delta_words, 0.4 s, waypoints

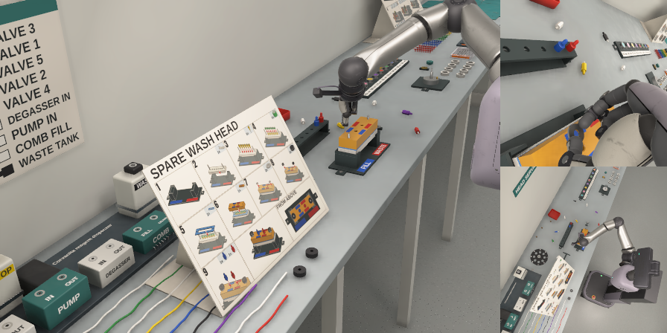R 222 600 1398, 0 100 1, 13 -1 99, 5, tips 15 26 90, 15 50 92, 5 37 55, -9 35 49. Base. Camera 711, -2 45 89, 100 5 0

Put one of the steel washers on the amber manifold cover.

R right 7 down 12 near 30 tipnear 1 ccw 1 close 5t500504498i501497498m500500501r500500500
